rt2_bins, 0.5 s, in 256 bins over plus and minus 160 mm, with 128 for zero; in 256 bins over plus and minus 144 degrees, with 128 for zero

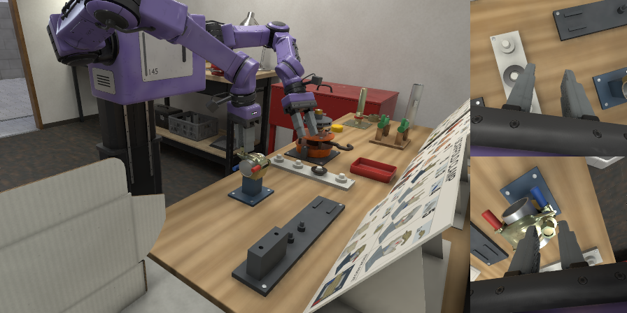R 407 27 146, 3 11 -99, -95 31 1, 27. L 507 213 161, 53 -25 -81, -42 -91 0, 36. Base. Camera 885 -646 460, -56 73 -39, 79 62 4

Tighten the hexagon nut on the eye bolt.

0 127 126 126 125 129 128 181 128 128 128 128 128 128 157 128 128 128
